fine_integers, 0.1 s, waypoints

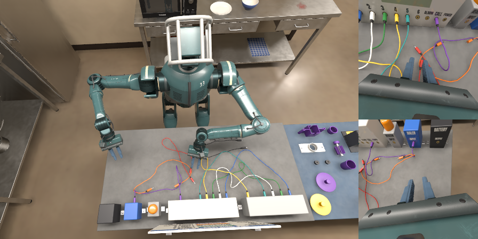R 412 -413 171, 61 19 -77, 29 -96 0, 22. L 471 14 82, 63 -19 -75, -27 -96 2, 22. Base. Camera 702 -68 1159, -45 1 -89, 6 100 -2
41184,-41283,17135,-28322,-4189,-10210,2249,47080,1373,8235,28104,-3769,10580,2204,0,0,0

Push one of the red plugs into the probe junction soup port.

41177,-41275,17115,-28328,-4183,-10206,2249,43948,630,6277,27841,-4960,10044,2204,0,73,0
